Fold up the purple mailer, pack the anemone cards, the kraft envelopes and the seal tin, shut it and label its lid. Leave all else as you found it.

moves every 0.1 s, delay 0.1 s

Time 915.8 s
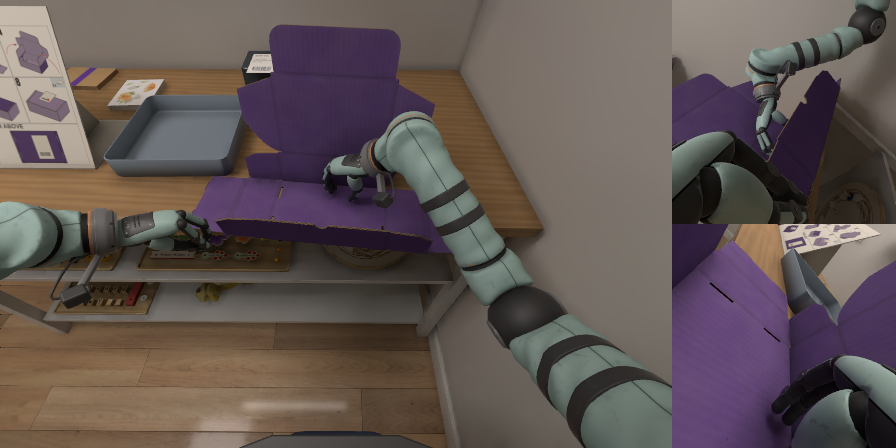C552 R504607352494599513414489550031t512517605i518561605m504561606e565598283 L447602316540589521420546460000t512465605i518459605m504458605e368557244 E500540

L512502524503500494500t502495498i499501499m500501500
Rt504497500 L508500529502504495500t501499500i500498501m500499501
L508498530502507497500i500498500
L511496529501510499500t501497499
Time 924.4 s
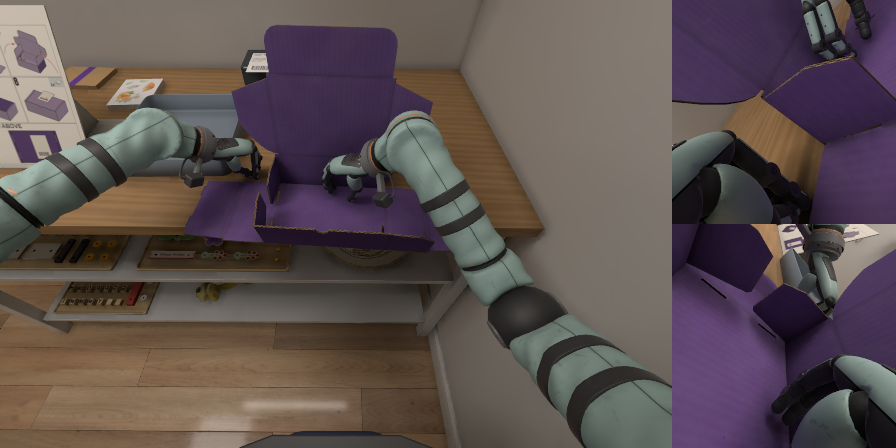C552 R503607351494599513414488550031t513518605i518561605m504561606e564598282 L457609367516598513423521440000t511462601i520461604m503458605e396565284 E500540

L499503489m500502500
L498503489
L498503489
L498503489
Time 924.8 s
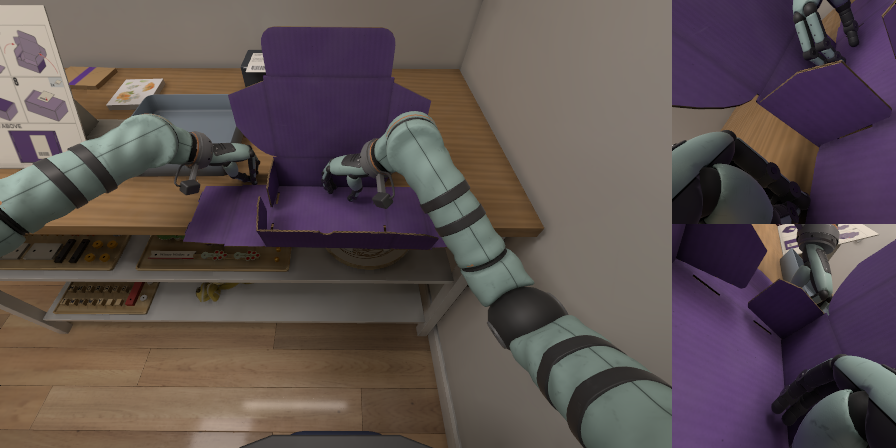C552 R503607351494599513414488550030t511518604i518561605m504561606e564598282 L456609362516598514423521440000t511462601i520461604m503458605e392565282 E500540

R501502500t500498500 L499499492500501500500
R501504500 L499493497500502499500
R501505500t501498501 L498486494503504495500i501499500
R502506500 L497481485506506491500t499500500i501498501m501501500
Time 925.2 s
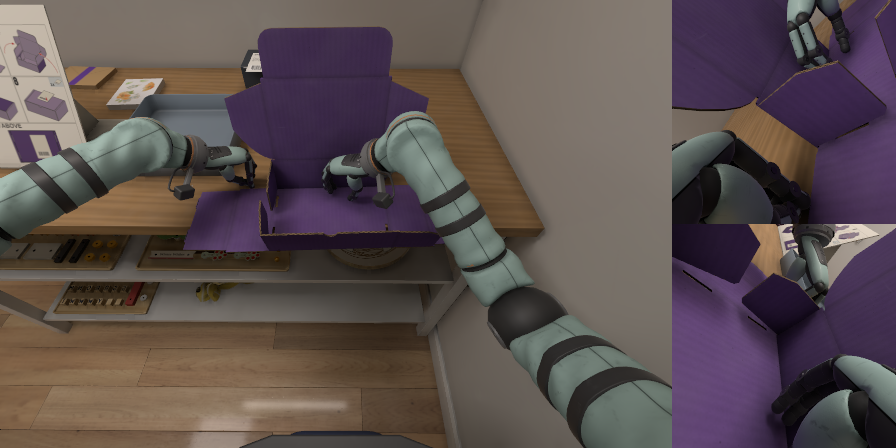C552 R503607351494599513414488550030t511518604i518561605m504561606e565598282 L455608360517598514422522441000t511462601i521461604m503459606e390564280 E500540

Rt502498501m500500499 L496482480507507490500
R501507500 L496484481506508490500m501501499
Rt503497501 L497489488504506493500
L500495496
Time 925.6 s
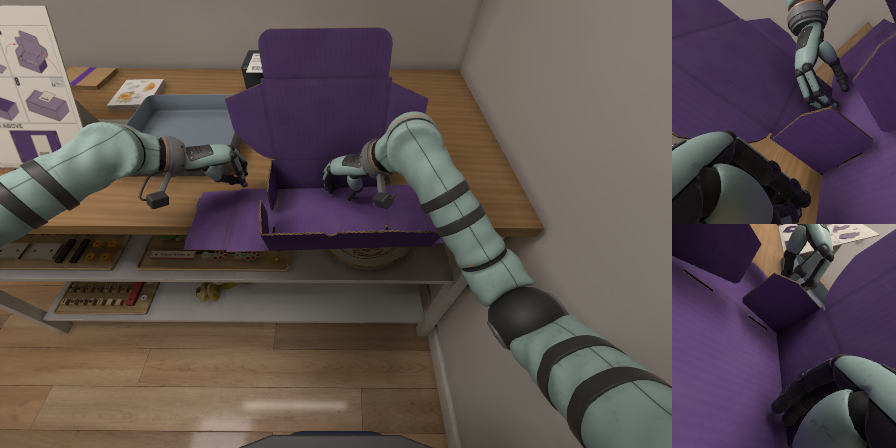C552 R504607351494599513414488550029t510519604i518561605m504561605e565598283 L454600353532593520421538451000t511462601i521460605m503459606e384567273 E500540

Rt504496501m500500501
L501499500
Rt504496501
L502499491501502499500i499501500
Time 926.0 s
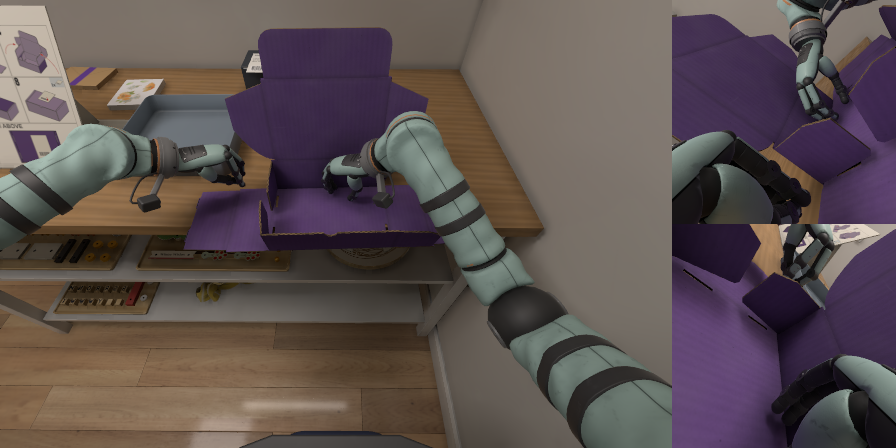C552 R503607351494599513414488550029t511519604i518561605m504561606e565598283 L453599352534592521421540453000t511462601i522459605m504458605e383568271 E500540

Rt505496501m499500500 L505499478502504497500
L507499465502506496500e487502480
Rt505495501m499501500 L509499456502506495500m500501500e484500475
Rt506495501 L511498452
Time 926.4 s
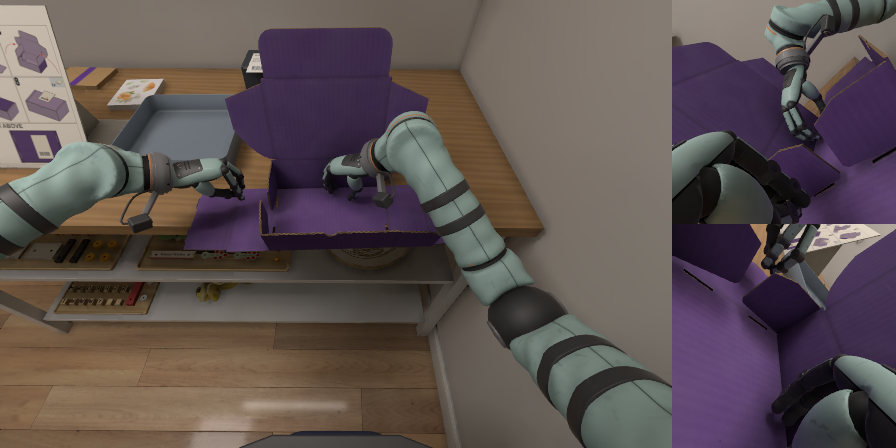C552 R503607351494599513414488549029t511519604i518561605m503561606e565598283 L456599340540589521420545460000t511462601i521460605m504458605e379568266 E500540

L512496450500498499500
L513495452499494500500m500501499
Rt507495500 L513495455499493501500e489466483
L519496460498494501500e495493488
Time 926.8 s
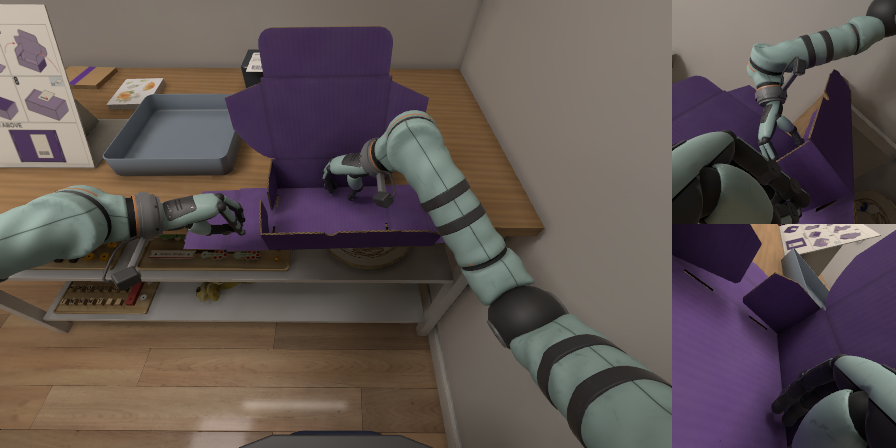C552 R503607351494599513414488549030t511519604i518561605m503561606e565598283 L460598319539589524423546456000t511462601i521460605m504458606e371559254 E500540

Rm500501499 L534498469498494501500
Rt508494501 L544500482499492501500
L548501495500492501500i499501500
L551503502499493501500
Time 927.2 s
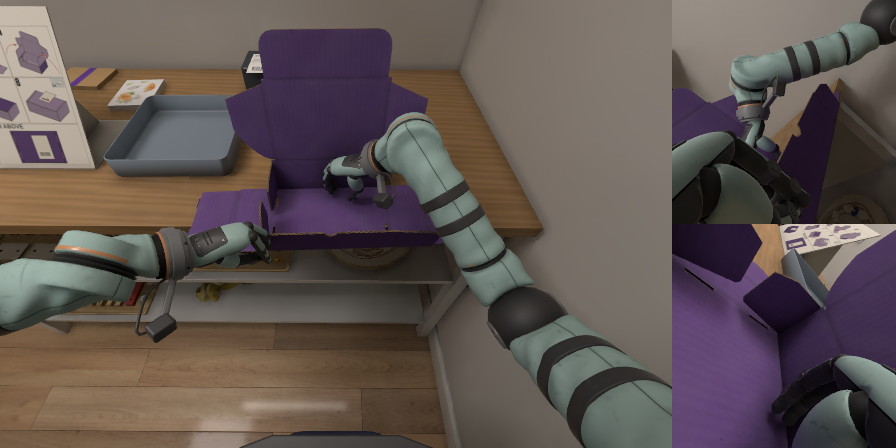C552 R504608352494599513414488549029t511519603i518561605m504561605e565598283 L475598308535590526427544448000t511462601i521460605m503458605e373570254 E500540

Rt508494502 L553504503499494501500
Rt509494502m499502501 L550502504499495501500
L543499508500496501500
L532497513500498501500t499500500
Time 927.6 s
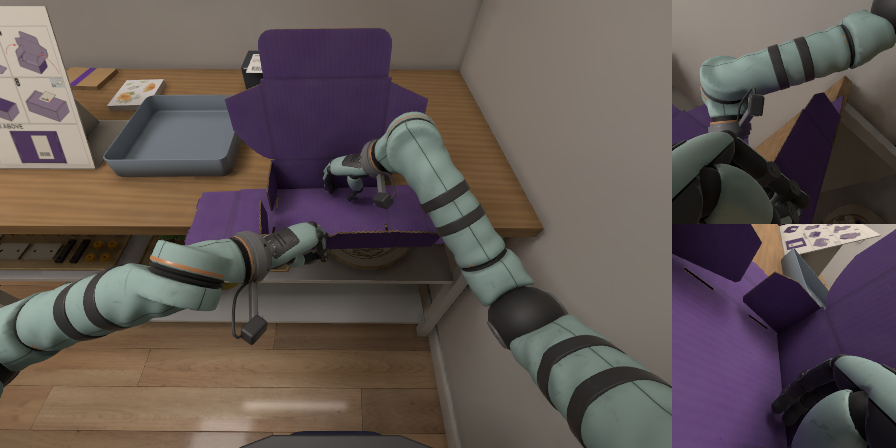C552 R503608351494599513414488549029t512519604i518561605m504561605e564598283 L496599310532590528432543441000t511462601i520460605m503458605e394591270 E500540

L519495517
L509494518
Rt509493501 L503494516
L500496513500499500500
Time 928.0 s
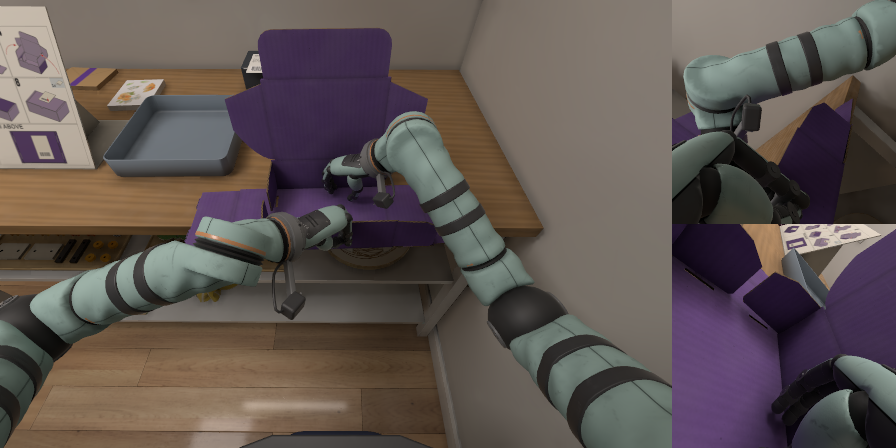C552 R504608352495599513414489549029t511520604i518561605m503561605e564598283 L504597316531591528432542440000t511463602i520460605m504461604e405592278 E500540

Rt510492501 L499499510t499499499m499497501
Rt511491502m500499500 L500501505m499496502
Rt511490502 L499503499t499499499
L498504494
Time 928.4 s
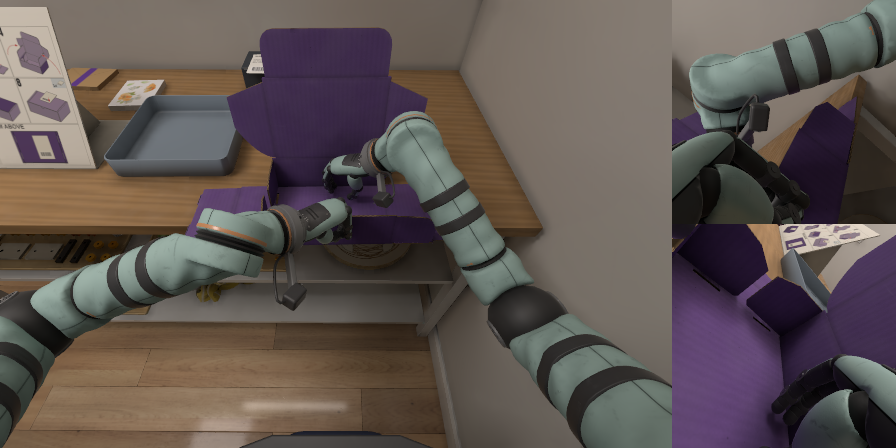C552 R504607352494599514414488549028t511521604i518561605m503562605e564598283 L504596318531590529432543440000t512464601i520460605m504462604e406591279 E500540

Rt511489502 L498503490t499500499m499496501
L498502489
Rt509489501
hold
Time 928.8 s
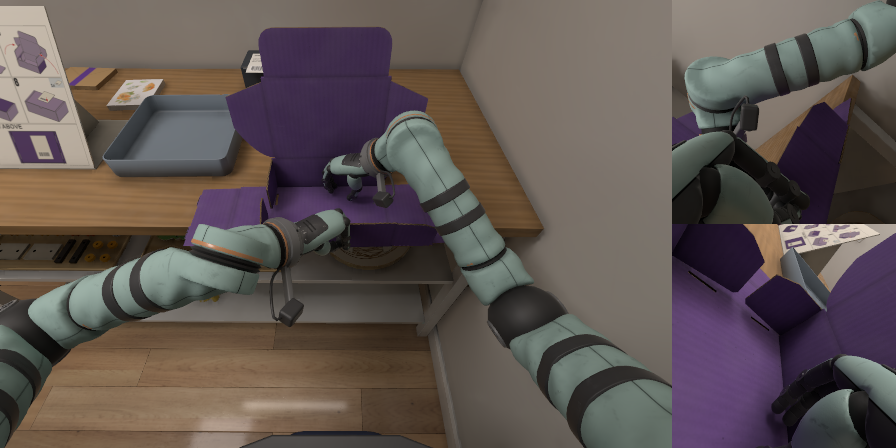C552 R503607352494599513414488550028t512520604i518561605m503561605e564598282 L503598314531591529432542440000t511464600i520461605m503458606e405593276 E500540

Rt509488501
hold
R500503497t509485501i500502500m500502500 Li500499500
R501495496t509484501 Lt500508502i501494502m500493501
R505484494499500502500 L499494500499500501500t500517502i501483503m500485502
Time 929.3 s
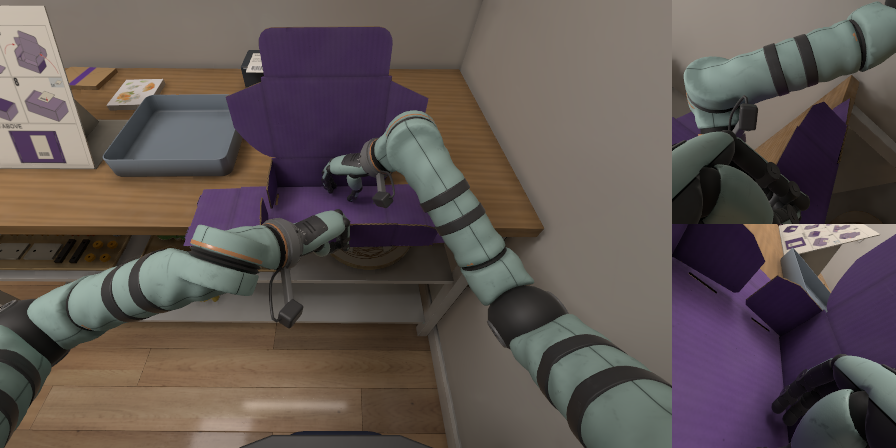C552 R503607351494599513414489550034t515515605i518562605m503562605e564598282 L503598313531591529432542440000t510464600i519461604m502458606e405593276 E500540

R513471491499498504500t500496500 L496482500497499503500t501521501i501479502m500483500
R523465490498498506500t494507500 L493473504494497506500t501515501i500483500m501486499
R532469491498499507500t493509499 L490470513491495509500t501507501
R532477493498499506500t495508499 L490475517491495510500i499496499
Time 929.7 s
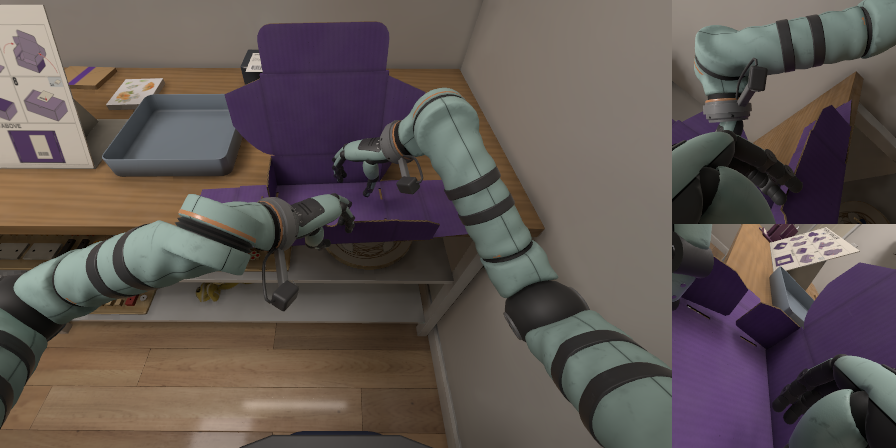C552 R509597348489599511414485548043t518507605i518563605m503563605e570595283 L501592314526593525432536436027t511482602i520444607m503442606e405586281 E500540

R519488496 L494486510494497506500i498498499m500499500
L498495502t501499501
R500498499500500500500 Lm500501500
hold
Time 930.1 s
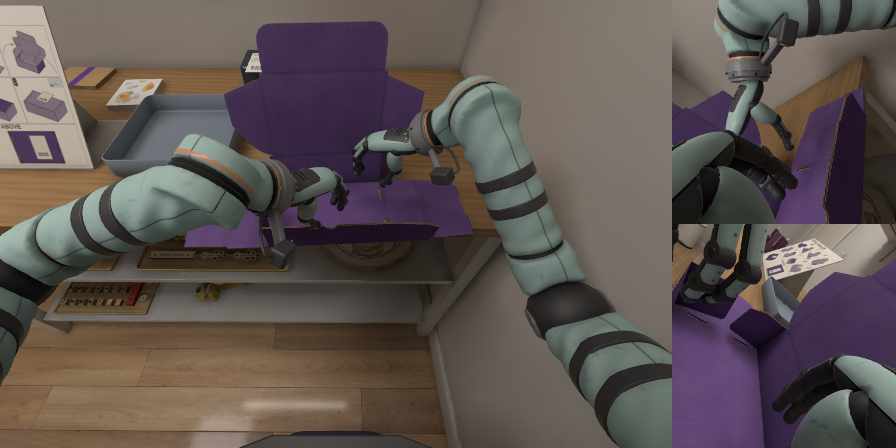C552 R517591346484598510414481548036t513515604i518563605m503563605e576594282 L497585319516597517433524430033t512484604i518439606m503438606e405575287 E500540

R500499499
Lt501499501
L501499498
hold
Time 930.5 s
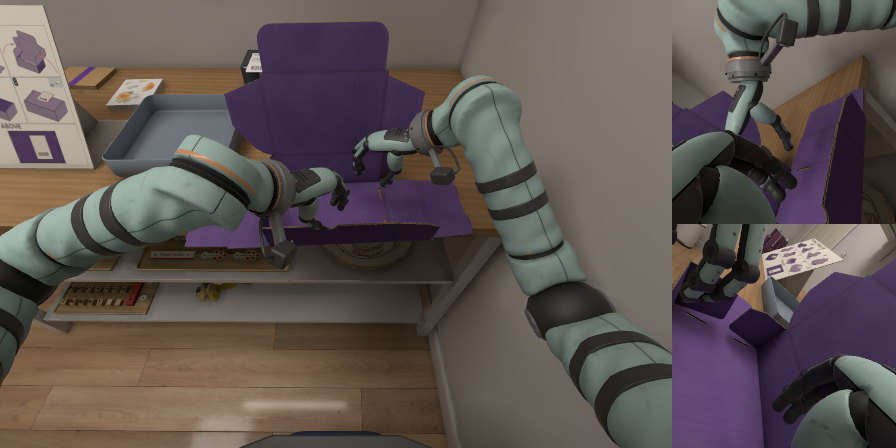C552 R517591346484598510414481548035t513515604i518563605m503563605e576594282 L497585319516597517432524430032t513483604i518439605m503439605e406575288 E500540

Lt500499500
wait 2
Re492504500
Re482508498
Re476510497
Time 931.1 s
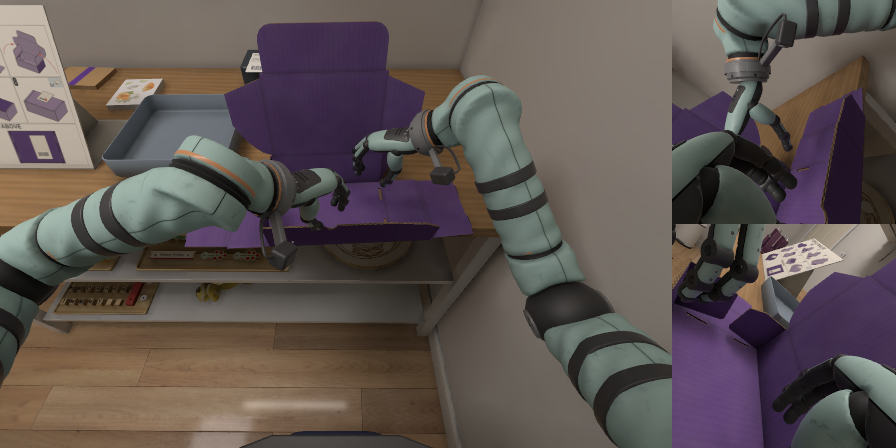C552 R517591346483598510414481548035t513515604i518563605m503563605e575595282 L497585319516597517432524430031t513482605i518439605m503439605e406575288 E500540

R500499499500500500500e475509497
Re484505499
hold
hold
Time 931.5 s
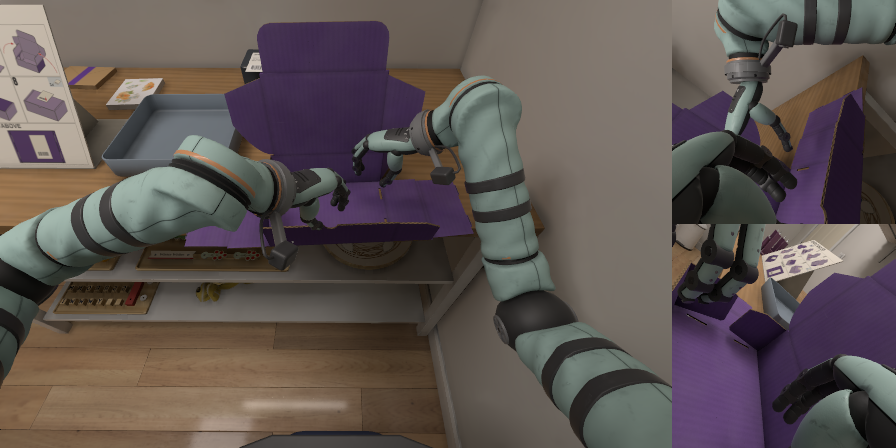C552 R517591346483598510414481548035t513515604i518563605m503563605e567598281 L498585319516597517432524430031t513482605i518439605m503439605e406575288 E500540

R521502500502503502500 L495497519495497505500
R542506501503505505500 L488497539490494509500
R550508502503506506500e521513482 L487502546489495510500
R548508504503506505500e516511485 L488511545490498509500
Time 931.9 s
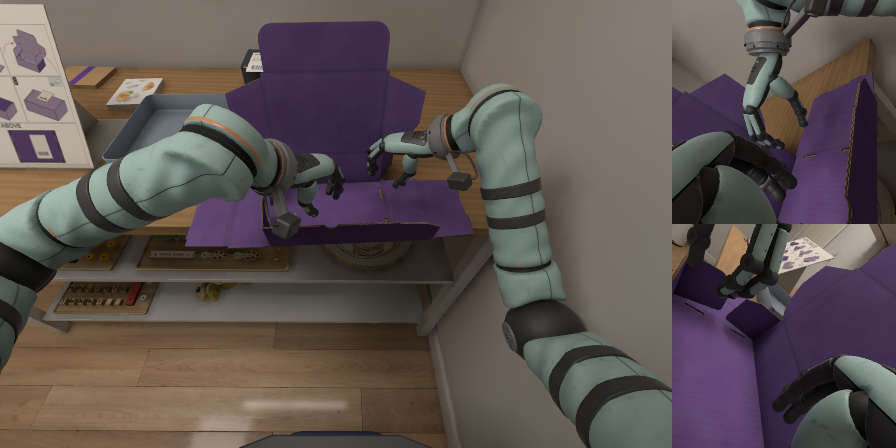C552 R526593347480597513417477551035t513515604i518563605m503563605e572601278 L495585327509599510434514426031t513482605i518439605m503439605e408569291 E500540

R538506516503503505500e509501497 L492527532494499506500
R527504530503499505500e501489511 L497542518
R514500540503496504500e494477523 L499542509
R502496544503494504500e489469530 L500535503500500500500
